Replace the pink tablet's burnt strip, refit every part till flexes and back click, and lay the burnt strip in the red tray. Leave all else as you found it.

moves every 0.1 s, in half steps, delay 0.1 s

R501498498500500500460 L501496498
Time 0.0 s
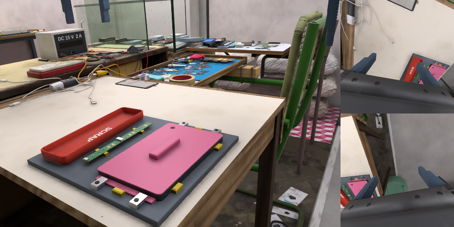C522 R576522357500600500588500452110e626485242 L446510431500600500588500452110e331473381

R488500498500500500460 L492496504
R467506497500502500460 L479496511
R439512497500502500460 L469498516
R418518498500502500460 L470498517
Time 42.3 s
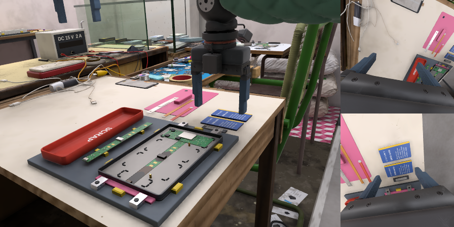C522 R520556387500600501582500443093e601499289 L440509435500600500588500452110e328475379

R433494420e497506503
R442492432e497500509
R451494446e492498510
R474498467e494508506
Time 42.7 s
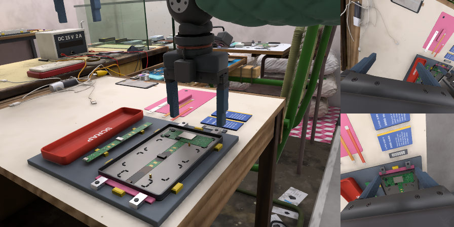C522 R507555372500600501582500443093e602499288 L440509435500600500588500452110e328474379

R490496486
hold
R499502496
hold
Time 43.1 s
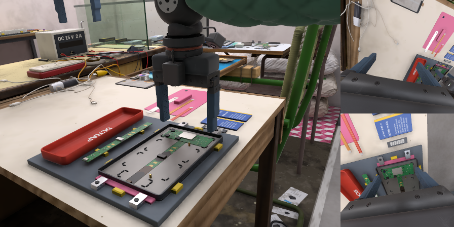C522 R504556368500600500582500443093e602499288 L440510435500600500588500452110e328474379

hold
R501504498500500500460
R499512497500500500460
R499518497500500500460
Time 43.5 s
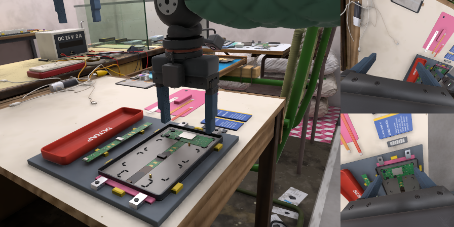C522 R503556368500600500582500443076e602499289 L440509435500600500588500452110e328474379

R501518498500500500473
R501516498
R501514498
R501508498
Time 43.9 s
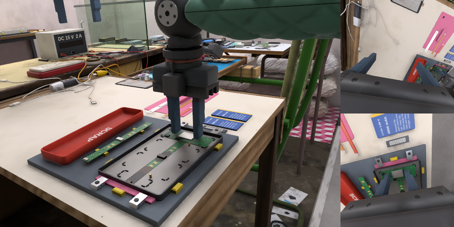C522 R503561368500600500582500443038e602502289 L440510435500600500588500452110e328474379

hold
hold
R501498496500500500486
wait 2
R501498498
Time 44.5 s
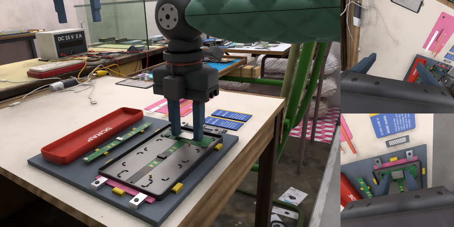C522 R503561368500600500582500443033e602503289 L440510435500600500588500452110e328474379

hold
hold
R501492498500500500495
R501482498
R509476510
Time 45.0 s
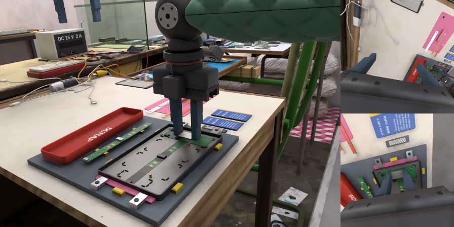C522 R503561368500600500582500443029e602502289 L440510435500600500588500452110e328474379

R527476531
R547484553e496496505
R560490569e492494510
R564496575
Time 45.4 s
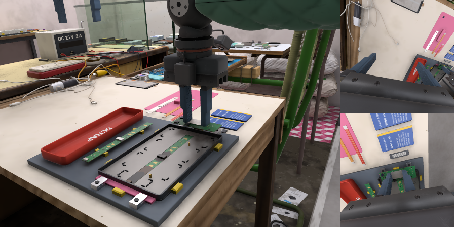C522 R510557376500600499582500443029e602500289 L440509435500600500588500452110e328474379

R566498575
R567494578
R564496575e482500521
R564498575
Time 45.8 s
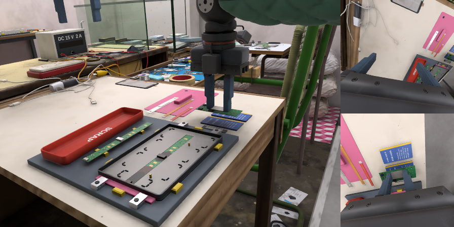C522 R524557392500600499582500443029e600500291 L440509435500600500588500452110e328474379

R564496576
R555510565
R542530549
R525540526
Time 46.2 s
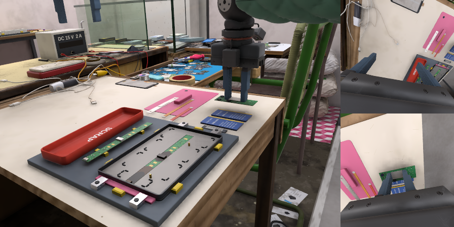C522 R536559407500600499582500443029e596500295 L440510435500600500588500452110e328474379

R512532509
R502514501
hold
R499498497
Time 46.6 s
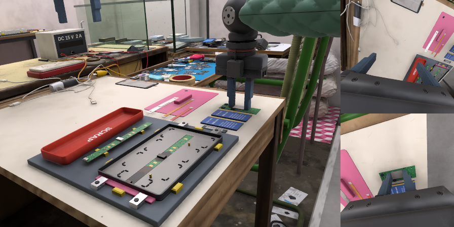C522 R538565409500600500582500443029e595504296 L440509435500600500588500452110e328474379

hold
hold
R501498498500500500510
R501498498500500500508
hold
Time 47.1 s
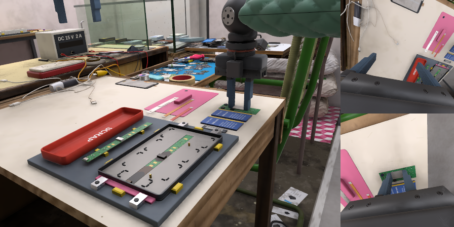C522 R538565409500600500582500443037e595504296 L440509435500600500588500452110e328474379

hold
R501492498e490498511
R501482498
R493468489
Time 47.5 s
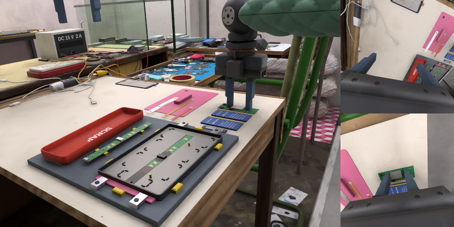C522 R538564410500600500582500443037e595503296 L440509435500600500588500452110e328474379

R482458474
R468460454
R452476434e510498489
R440492421e514502484
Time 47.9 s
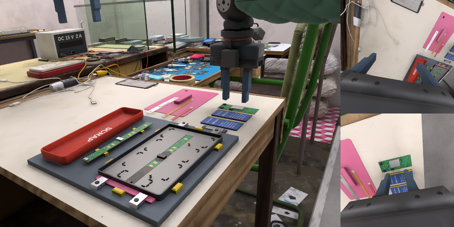C522 R533557403500600500582500443037e597500294 L440509435500600500588500452110e328474379

R435498417e511504487
R436500417
R438494420
R437498415
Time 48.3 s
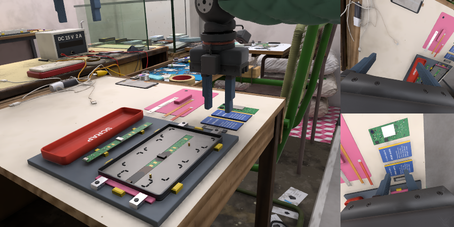C522 R520557387501600500582500443037e601499290 L440509435500600500588500452110e328474379

R437498415e504506495
R438498420
R436498419
R435498417
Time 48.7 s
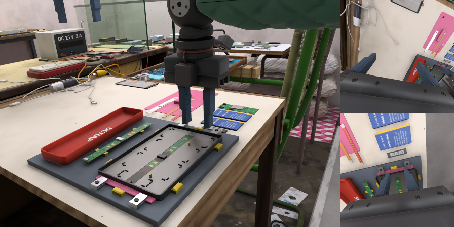C522 R507557370500600500582500443037e603500288 L440509435500600500588500452110e328474379

R438496418
R441502423e492506510
R452512438
R468516459
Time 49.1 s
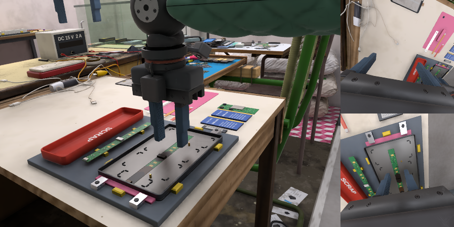C522 R494558354500600500582500443037e602501288 L440509435500600500588500452110e328474379

R487518478
R496514492
hold
hold
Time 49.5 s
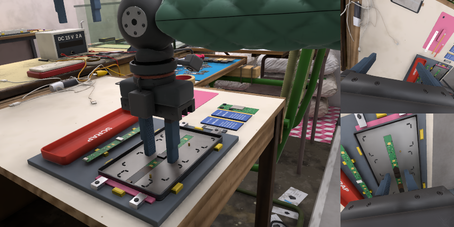C522 R491562350500600500582500443037e601503289 L440510435500600500588500452110e328474379

hold
R501496498500500500472
hold
hold
R501498498
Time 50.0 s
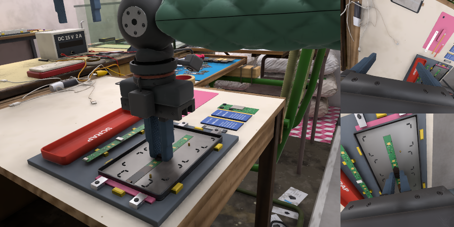C522 R491561350500600500582500443014e601503289 L440509435500600500588500452110e328474379

R501492498
R501482498
R507476515
R520476545
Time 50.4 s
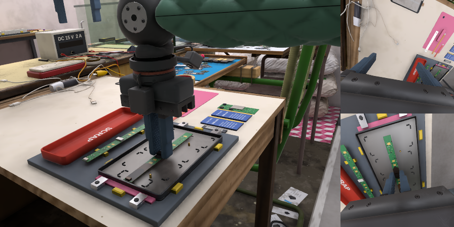C522 R491560350500600500582500443014e601502289 L440510435500600500588500452110e328474379

R531484573
R539492591e485500518
R540496600e481496523
R541496602
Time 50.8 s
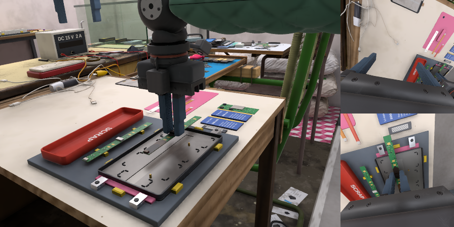C522 R498557367500600499582499443014e600501291 L440510435500600500588500452110e328474379

R542496600
R543496603
R543498603e466506535
R545498606e460504539
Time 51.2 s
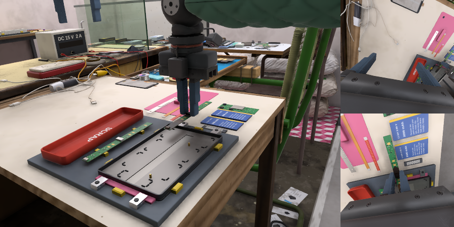C522 R507557388500600499582499443014e595500296 L440509435500600500588500452110e328474379

R537508590e461510537
R527530565e465524532
R517540540e475530521
R507530515e485524512
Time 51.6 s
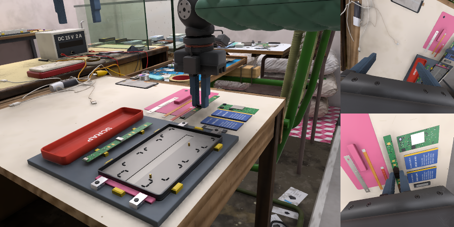C522 R514561406500600499582499443014e588501303 L440510435500600500588500452110e328474379

R502516501e488516510
hold
hold
hold
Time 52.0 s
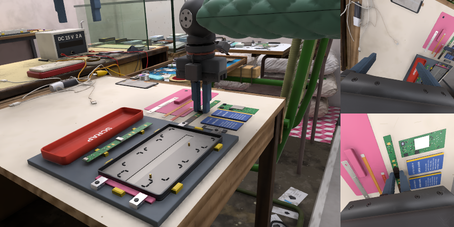C522 R514565407500600500582500443014e588503304 L440509435500600500588500452110e328473379

hold
R501498498500500500510
R501498498500500500508
hold
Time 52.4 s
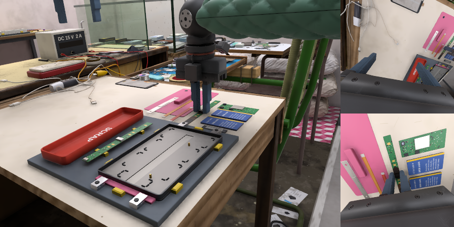C522 R514565407500600500582499443024e587503304 L440510435500600500588500452110e328473379

hold
R499492496
R499482496
R496466494
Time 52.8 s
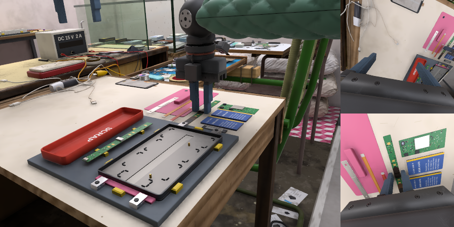C522 R514564407500600499582499443022e587503304 L440510435500600500588500452110e328473379

R486448486
R469448468
R449466447e497492503
R431486432e497496503
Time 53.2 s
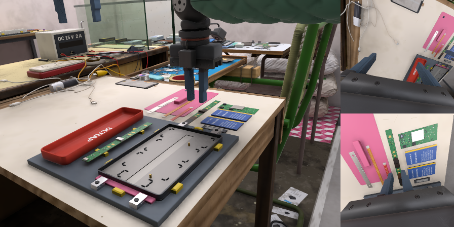C522 R510556402500600500582499443022e588500303 L440509435500600500588500452110e328473379

R425494430
R427498431
R429494432
R426496428
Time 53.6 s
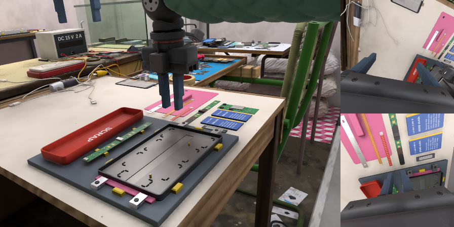C522 R495555389501600500582499443022e588499303 L440509435500600500588500452110e328474379

R428498429e481506517
R427498431e481506517
R431496432e481506517
R439498439
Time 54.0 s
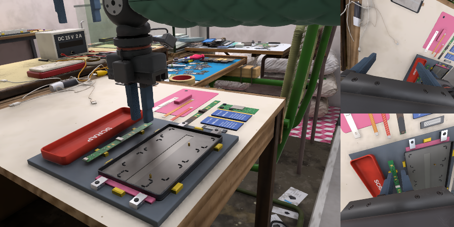C522 R480555374501600500582500443022e586499305 L440509435500600500588500452110e328474379

R453502453
R472500473
R488498485
hold
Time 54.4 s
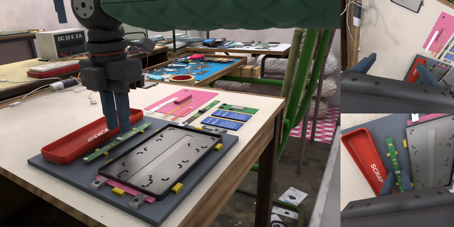C522 R471555366501600500582499443022e583499308 L440510435500600500588500452110e328473379

hold
hold
R501510498
R501522498
R501524498
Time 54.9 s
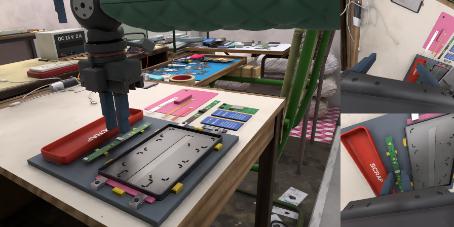C522 R471556366500600500582499443022e583500308 L440509435500600500588500452110e328473379

R501516498
hold
hold
hold
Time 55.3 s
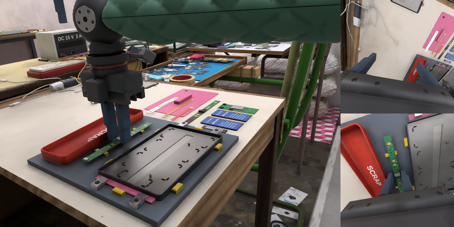C522 R471560366500600499582499443022e582503308 L440510435500600500588500452110e328473379

R501498498
R501498498502500501488
hold
hold
hold
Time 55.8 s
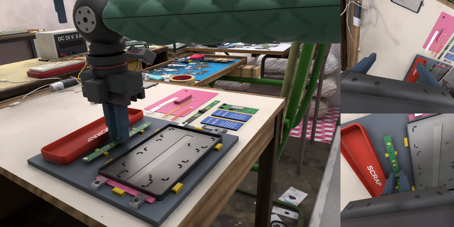C522 R471560366500600500582500443014e583503308 L440509435500600500588500452110e328473379

R501496496
R501486496500500500495
R504476495
R518470485
R536472471e528488476
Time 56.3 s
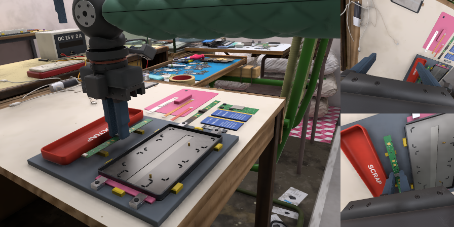C522 R472558366500600500582500443014e583502307 L440510435500600500588500452110e328473379

R554482456e547492458
R565492445
R570498442
R565508445
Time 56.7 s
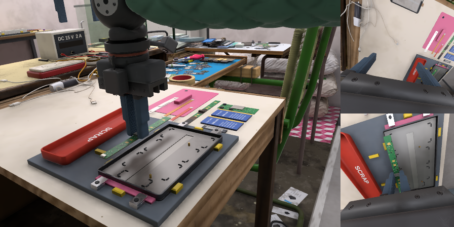C522 R483555357500600501582500443014e593499299 L440509435500600500588500452110e328474379

R545516463
R522522480
R507516492
hold
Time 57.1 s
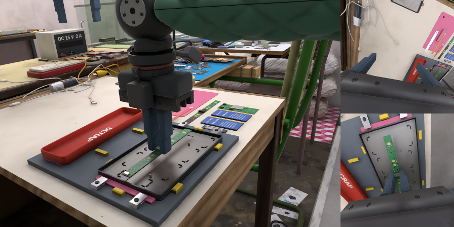C522 R491559350500600500582500443014e601502290 L440509435500600500588500452110e328474379

hold
hold
hold
R501498498
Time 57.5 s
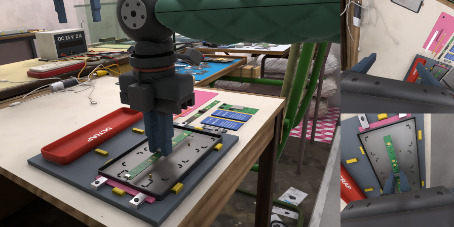C522 R491559350500600500582500443014e601502289 L440509435500600500588500452110e328474379

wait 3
R501508498
R501516498
R501514498
hold
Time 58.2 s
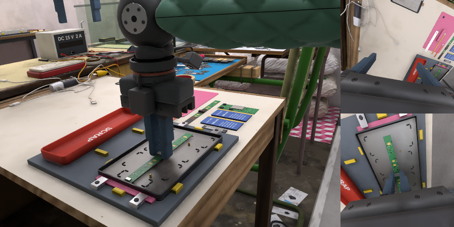C522 R491561350500600500582500443014e601503289 L440509435500600500588500452110e328474379

hold
hold
R501500498500500500532
hold
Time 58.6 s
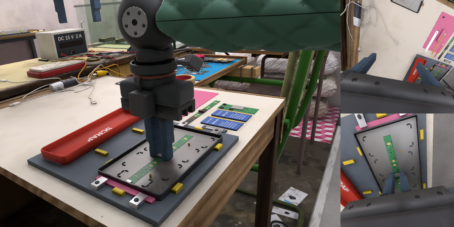C522 R491562350500600500582500443014e601504289 L440509435500600500588500452110e328474379

hold
hold
R501494498
R501484498
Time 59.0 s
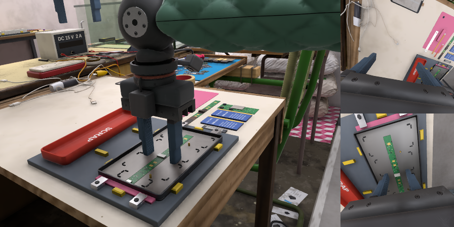C522 R491562350500600500582500443046e601504289 L440510435500600500588500452110e328474379

R509476510e499486502
R526474529
R544480550
R556490563
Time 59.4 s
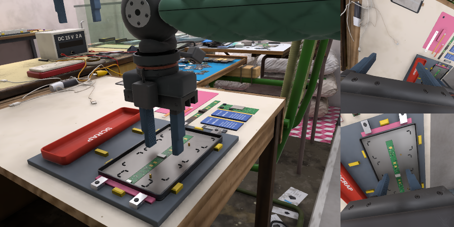C522 R494558353500600500582500443046e602501289 L440509435500600500588500452110e328474379

R561496573
R563498574e497502503
R562496576e495498507
R564494575e492498510
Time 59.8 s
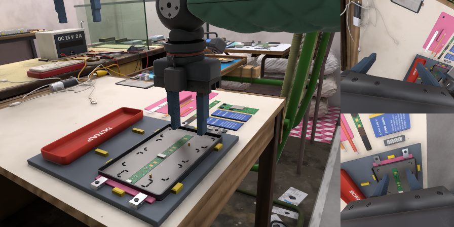C522 R506557368500600499582500443046e603500288 L440510435500600500588500452110e328474379

R563498574e492508510
R566494577e489504513
R563500572e485508518
R563498574e481504523
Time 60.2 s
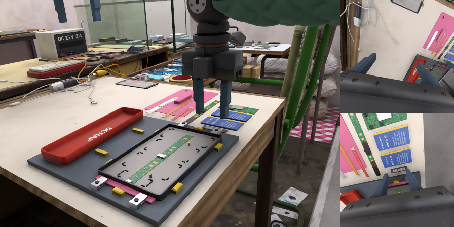C522 R519557384500600499582500443046e602500289 L440509435500600500588500452110e328474379

R554500562
R539502546
R523502525
R509500510
